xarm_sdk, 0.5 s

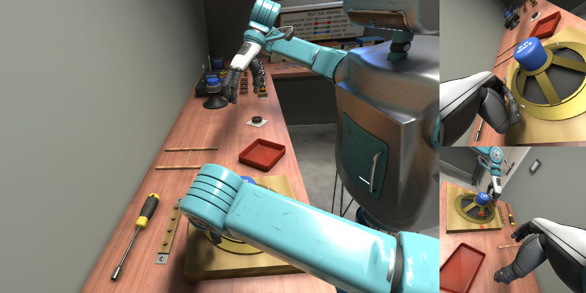R 459 -136 1063, 0 0 -100, 83 56 0, 81, tips 15 -1 124, 21 94 126, 4 95 126. L 600 204 902, 1 0 -100, -30 95 0, 0, tips 17 -35 106, 19 -56 108, 7 -44 66. Base. Camera 575 529 1310, -3 -85 -53, -99 10 -10
right.set_servo_cartesian([458.6, -136.0, 1062.8, -180.0, 0.1, 124.0])
right.set_gripper_position(715)
right.move_thumb(14.6, -1.3, 124.2)
right.move_index(21.0, 94.2, 125.5)
right.move_middle(4.3, 94.8, 125.5)
left.set_servo_cartesian([600.0, 203.5, 901.7, -179.9, 0.5, -162.5])
left.set_gripper_position(3)
left.move_thumb(17.5, -34.6, 106.1)
left.move_index(18.6, -55.7, 107.9)
left.move_middle(6.6, -44.2, 66.2)
base.move(0.0, 0.0, 0.0)

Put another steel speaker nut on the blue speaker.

right.set_gripper_position(716)
right.move_thumb(14.7, -1.6, 124.3)
right.move_index(21.0, 94.6, 125.6)
right.move_middle(4.4, 95.6, 125.5)
left.set_servo_cartesian([598.4, 205.2, 893.7, -180.1, 0.0, -162.7])
left.set_gripper_position(0)
left.move_thumb(17.8, -37.0, 105.2)
left.move_index(18.7, -53.9, 106.6)
left.move_middle(6.5, -43.7, 66.5)
